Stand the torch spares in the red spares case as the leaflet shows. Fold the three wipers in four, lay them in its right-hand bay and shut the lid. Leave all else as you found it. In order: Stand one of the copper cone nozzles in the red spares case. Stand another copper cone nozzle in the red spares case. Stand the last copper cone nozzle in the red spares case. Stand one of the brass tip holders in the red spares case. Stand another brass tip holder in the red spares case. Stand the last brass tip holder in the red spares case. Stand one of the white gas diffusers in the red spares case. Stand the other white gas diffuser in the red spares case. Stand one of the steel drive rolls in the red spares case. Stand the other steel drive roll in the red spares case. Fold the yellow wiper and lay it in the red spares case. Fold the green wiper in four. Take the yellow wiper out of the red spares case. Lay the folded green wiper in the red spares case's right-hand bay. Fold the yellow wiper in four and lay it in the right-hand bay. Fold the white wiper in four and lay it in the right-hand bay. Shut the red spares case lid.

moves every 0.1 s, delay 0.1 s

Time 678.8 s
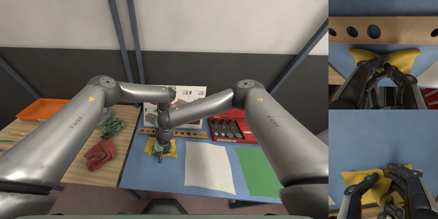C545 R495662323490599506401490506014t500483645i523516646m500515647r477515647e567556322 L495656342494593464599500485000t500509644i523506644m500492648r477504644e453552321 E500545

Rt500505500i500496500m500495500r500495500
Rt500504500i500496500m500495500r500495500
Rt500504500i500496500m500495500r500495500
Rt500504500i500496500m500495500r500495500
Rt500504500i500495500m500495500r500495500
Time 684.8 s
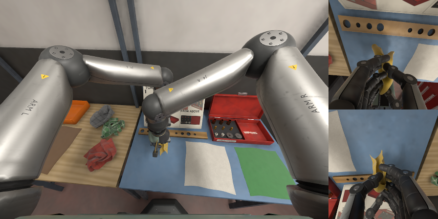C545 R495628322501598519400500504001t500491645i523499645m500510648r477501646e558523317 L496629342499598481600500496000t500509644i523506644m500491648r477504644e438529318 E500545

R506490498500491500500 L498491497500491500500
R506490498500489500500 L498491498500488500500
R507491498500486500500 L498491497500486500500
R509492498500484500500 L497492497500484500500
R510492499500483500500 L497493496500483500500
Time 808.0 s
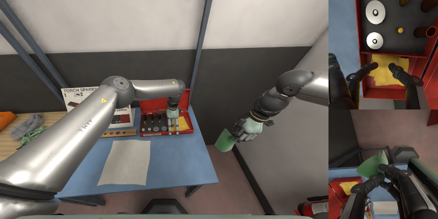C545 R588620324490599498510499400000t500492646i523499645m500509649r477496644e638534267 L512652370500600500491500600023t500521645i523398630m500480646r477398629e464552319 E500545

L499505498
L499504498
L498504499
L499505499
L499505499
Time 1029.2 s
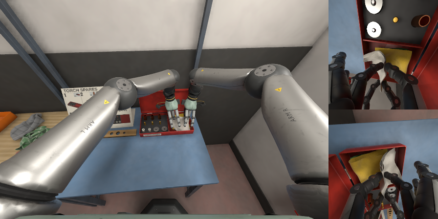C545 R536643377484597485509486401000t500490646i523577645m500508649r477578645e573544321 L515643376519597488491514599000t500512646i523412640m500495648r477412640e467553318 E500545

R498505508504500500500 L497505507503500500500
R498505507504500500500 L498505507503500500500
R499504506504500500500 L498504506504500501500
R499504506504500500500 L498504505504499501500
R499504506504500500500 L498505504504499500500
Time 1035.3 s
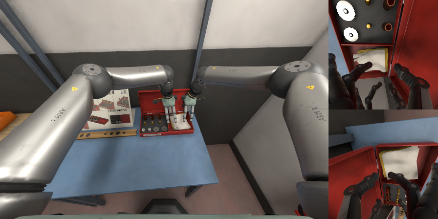C545 R534635391481596521509523403020t500480645i523602629m500518646r477603629e588538316 L508634383515597518491484598057t500538645i523398629m500463647r477398629e445542321 E500545

R497485496 L479490480496500501500t500513500m500488500e480488498
R496485496502500500500 L476492478496499502500t500513500m500488500
R494484496503500499500 L474493477496499502500t500513500m500488500
R493484497503501499500 L473494477496500501500t500514499m500488499
R491485497503501499500 L472494477496500502500t500513499m500488499
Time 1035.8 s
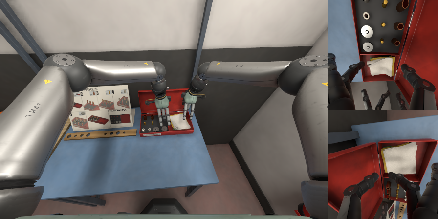C545 R532627389481595525509527404020t500480645i523602629m500518646r477603629e590534314 L496629372512599511491490599092t500555646i523398629m500446647r477398629e430535319 E500545

R490485498503500498500 L472495477497500502500t500513499m500488499
R490485498503500498500 L473495477497500502500t500513500m500488500
R491486498503501499500 L473495477496500501500m500489500
R491486498503501499500 L474495477496500501500
R490486499503500499500 L474495477496500502500t500504500
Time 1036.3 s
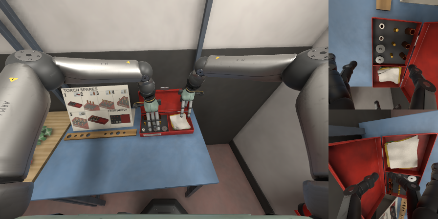C545 R528620389484594531508533406020t500480645i523602629m500518646r477603629e589530314 L482627359509599506491495599126t500572645i523398629m500427646r477398629e416533315 E500545

R490487499503500499500 L473495477497500502500
R490487499503500498500 L473495477497500502500
R489487499502501498500 L473496478
R488487499502501499500 L473497478499500502500e477495488
R488489499503500499500 L473497477
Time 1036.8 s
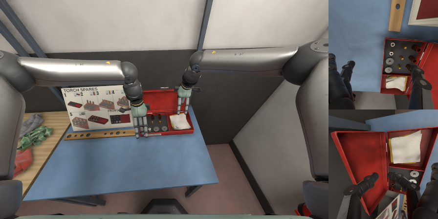C545 R522613389486592536508537407020t500480645i523602629m500518646r477603629e584526314 L467625347507600501491499600126t500576645i523398629m500425646r477398629e402531308 E500545

R488489499503500499500 L473497477499500502500
R488489500502501499500 L473498477e481491484
R488489501502501499500 L473497478e481487481
R487489500502501499500 L473497478500500501500
R487490499502501499500 L473497477500500502500
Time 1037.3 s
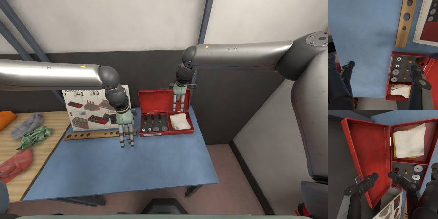C545 R516608390488591540508541409020t500480645i523602629m500518646r477603629e579523315 L452624335504600501491499600126t500576645i523398629m500426646r477398629e389527298 E500545

R487491500502500499500 L474497478
R488491501502500499500 L475498479499500502500
R489491500502501499500 L477498480
R490492500 L479498482
R491493499501500499500 L482498484500500501500
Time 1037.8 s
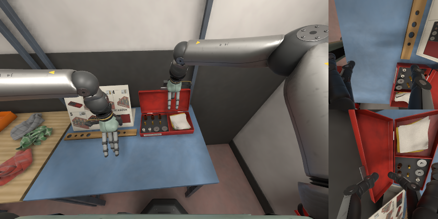C545 R509603390491590543508544410020t500480645i523602629m500518646r477603629e572521315 L439623324502600501491500600126t500576645i523398629m500426646r477398629e377529287 E500545

R493494500501500499500 L484498485500500502500
R494495500 L487498488
R496495499501501500500 L489498490
R497496499 L492498492
R498497499501500499500 L495499493
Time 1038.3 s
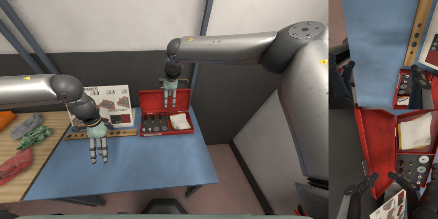C545 R505600391492589544508545411020t500480645i523602629m500518646r477603629e568520315 L430622318500600501491499600126t500576645i523398629m500426646r477398629e371531279 E500545

L497499496
R501499499
L501499499500499501500
hold
hold
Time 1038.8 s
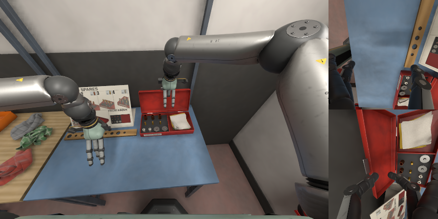C545 R504600391493589545508545411020t500480645i523602629m500518646r477603629e568520315 L429622317500600501491499600126t500576645i523398629m500426646r477398629e371531279 E500545

hold
hold
L502499499
R503499498 L504499500e504495504
hold
hold
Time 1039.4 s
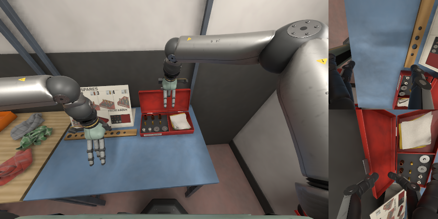C545 R504600391493589545508545411020t500480645i523602629m500518646r477603629e568520315 L430622317500600500491500600126t500576645i523398629m500426646r477398629e372530279 E500545

L501499499
hold
L501499499
Rt500493502i500497503m500506502r500497503
Rt500480505i500488509m500521504r500488509
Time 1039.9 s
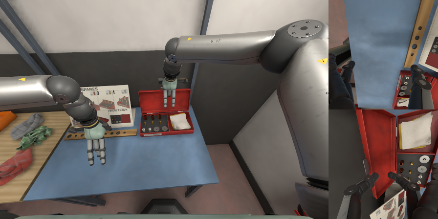C545 R504600391493589545508545411022t500479645i523602629m500519647r477602629e568520315 L430622317500600500491500600126t500576645i523398629m500426646r477398629e372530279 E500545

Rt500458504i500479515m500543504r500479515
Rt500451499i500475515m500546500r500478514
Rm500533497r500481510
Ri500489505m500520495
R501499499t500487496
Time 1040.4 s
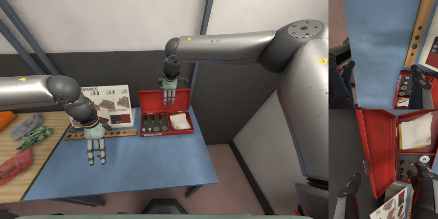C545 R504600391493589545508545411120t500430647i523576646m500569649r477576646e568520315 L430622317500600500491500600126t500576645i523398629m500426646r477398629e372530279 E500545

hold
Rt500498498i500498500m500500499r500498500
R501499500t500504499i500494500m500496499r500495500
R501500501t500508500i500491501m500492500r500492500
R500500502t500510500i500490500m500490500r500490500
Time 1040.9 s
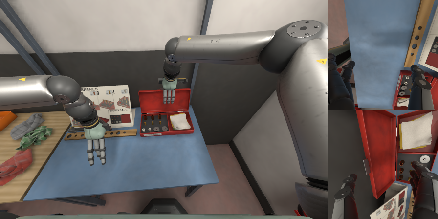C545 R504600391493589545508545411122t500429645i523569647m500569647r477569647e568520315 L430622317500600500491500600126t500576645i523398629m500426646r477398629e372530279 E500545

R500500502t500510500i500490500m500490500r500489500
R500500503t500508500i500489500m500489500r500489500
R499500505t500507500i500489500m500489500r500489500
R499501506t500506500i500489500m500489500r500489500
R498501506501500499500t500506499i500489500m500489500r500489500
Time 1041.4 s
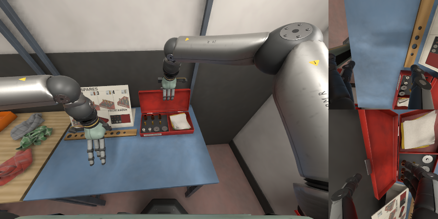C545 R503601394493589545508545411094t500441646i523553647m500553647r477553647e565521316 L430622317500600500491499600126t500576645i523398629m500426646r477398629e372530279 E500545

R498501508t500507499i500489500m500489500r500489500
R498501508t500508499i500488500m500489500r500489500
R498501508500501500500t500509500i500488500m500488500r500488500
R499501508t500510500i500490500m500490500r500489500
R499501508500500499500t500510500i500495500m500495500r500495500
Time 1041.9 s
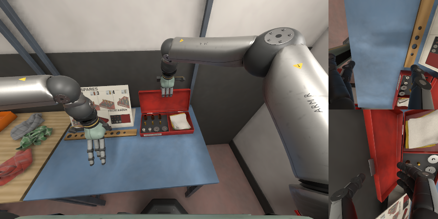C545 R502602399494589545508545411068t500451645i523537647m500537647r477537647e560523317 L430622317500600500491499600126t500576645i523398629m500426646r477398629e372530279 E500545

R498501509t500510500i500496500m500496500r500496500
R498502509t500510500m500498500
R499502508501501500500t500500499i500499500m500499500r500499500
R499502508t500503499i500497499m500497499r500497499
R499503508t500502500i500499500m500499500r500499500
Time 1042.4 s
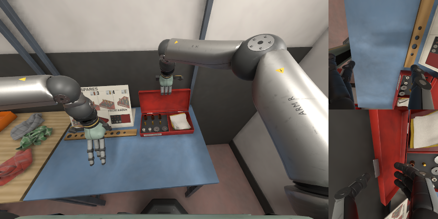C545 R500603405495589545508545411056t500459645i523533647m500533647r477533647e554526318 L430622317500600500491499600126t500576645i523398629m500426646r477398629e372530279 E500545

R500503508t500505500
R500503508t500505500i500501500m500501500r500501500
R500504507t500503500i500499500m500499500r500499500
R500505506t500501500i500501500m500501500r500501500
R500506506t500501500
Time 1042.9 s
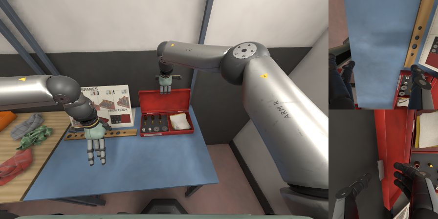C545 R499606410495589545508545411051t500464645i523532647m500532647r477533647e548530319 L430622317500600500491499600126t500576645i523398629m500426646r477398629e372530279 E500545

R500507505t500501500
R500508502
R501509500
R502509499
R502508499
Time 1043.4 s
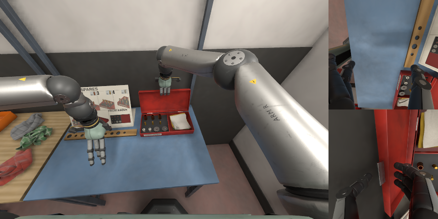C545 R499611412495589545508545411051t500465645i523533647m500533647r477533647e546534319 L430622317500600500491500600126t500576645i523398629m500426646r477398629e372530279 E500545

R502507499
R501506499
R501505499
R501504498
R501503498
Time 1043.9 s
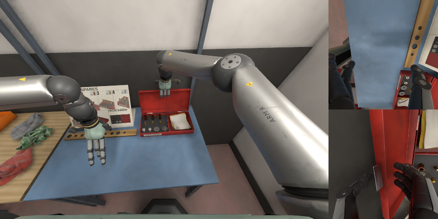C545 R499615412495589545508546411051t500465645i523533647m500533647r477533647e546536320 L430622317500600500491500600126t500576645i523398629m500426646r477398629e372530279 E500545

R502502498
R502501498
hold
hold
R501499497
R501498496
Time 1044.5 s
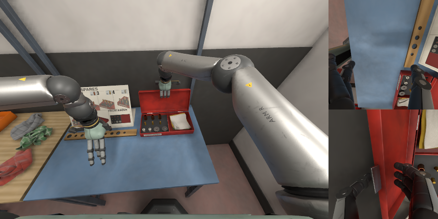C545 R499616412495589545508545411051t500465645i523533647m500533647r477533647e546537320 L430622317500600500491500600126t500576645i523398629m500426646r477398629e372530279 E500545

R502497495500500499500
R502497494499500499500
R502497492
R502496492499499500500
R502496491498499500500
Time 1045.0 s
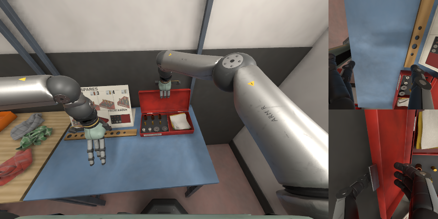C545 R499615409496590544508544411051t500465645i523533647m500533647r477533647e548535320 L430622317500600500491500600126t500576645i523398629m500426646r477398629e372530279 E500545

R502495490497500500500
R502495489496500499500t500502500
R502495489496500499500
R502495489496500500500t500503500
R501494490496500500500t500504500
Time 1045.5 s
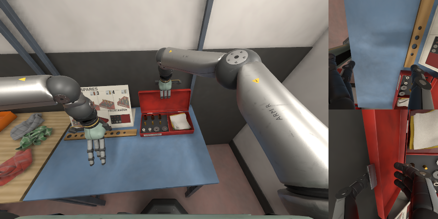C545 R500613405497592538509538408053t500463645i523533647m500533647r477533647e548533319 L430622317500600500491500600126t500576645i523398629m500426646r477398629e372530279 E500545

R502494490496500500500
R502495490496500500500t500505500
R502495490496500500500t500504499
R502495490496500499500t500504499
R502496490495500499500
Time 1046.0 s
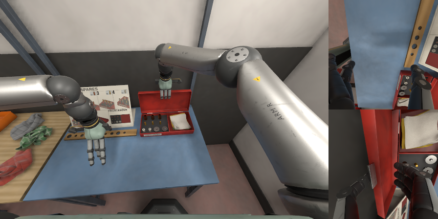C545 R500611401497595531509531405050t500465645i523533647m500533647r477533647e546531318 L430622317500600500491500600126t500576645i523398629m500426646r477398629e372530279 E500545

R502496490495501500500
R502496489496500500500
R503496489497500500500
R503496490497500500500
R502496491497500500500
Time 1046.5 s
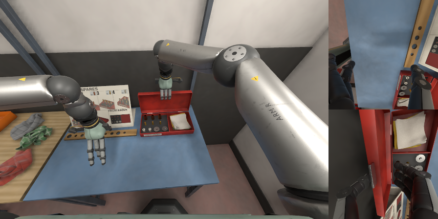C545 R500609396498597523509523403050t500466645i523533647m500533647r477533647e545530318 L430622317500600500491500600126t500576645i523398629m500426646r477398629e372530279 E500545

R502497492497500499500
R502498493
R501498494498500500500
R502498494
hold
